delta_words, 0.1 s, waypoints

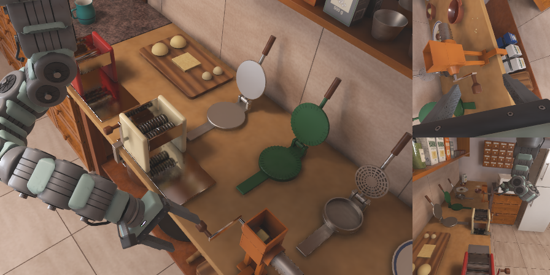R -14 850 461, 70 71 9, -62 66 -43, 85. Base. Camera 1065, 4 74 67, 100 -5 0

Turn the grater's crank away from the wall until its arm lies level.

R left 17 up 11 near 18 tipnear 6 ccw 2 tipleft 7 B500500500
